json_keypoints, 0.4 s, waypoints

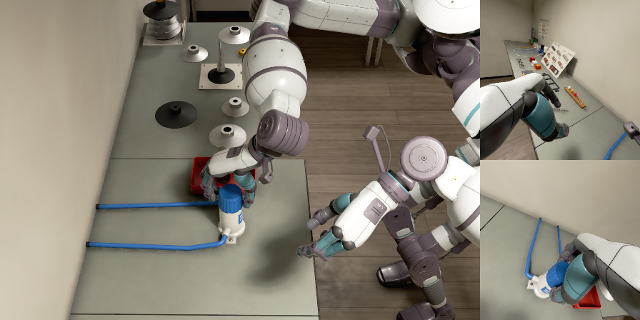R 756 177 113, -1 -1 -100, 84 -54 0, 61, tips 21 17 153, 30 98 155, 6 98 154. L 645 426 248, 61 -34 -72, -49 -87 0, 27, tips 21 -26 153, 22 -91 155, 9 -54 93. Camera 898 1057 1114, -13 -70 -70, -98 20 -1
{"right": {"points": [756.6, 178.2, 233.3, 721.8, 199.3, 113.4, 789.7, 155.7, 113.2], "thumb": [20.9, 17.2, 152.7], "index": [30.1, 98.2, 154.6], "middle": [5.7, 98.3, 154.3]}, "left": {"points": [572.0, 466.8, 334.4, 633.4, 406.1, 247.8, 656.1, 446.8, 247.9], "thumb": [21.1, -25.5, 153.1], "index": [21.7, -91.0, 155.0], "middle": [8.9, -54.0, 92.7]}}

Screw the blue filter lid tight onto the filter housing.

{"right": {"points": [755.2, 176.5, 235.4, 721.5, 166.3, 115.3, 789.0, 187.6, 115.5], "thumb": [20.9, 22.2, 152.7], "index": [30.1, 93.2, 154.6], "middle": [5.7, 93.3, 154.3]}, "left": {"points": [572.1, 466.2, 334.4, 633.6, 405.9, 247.7, 656.1, 446.3, 247.9], "thumb": [21.3, -25.5, 153.1], "index": [21.4, -91.0, 154.9], "middle": [8.9, -54.0, 92.8]}}
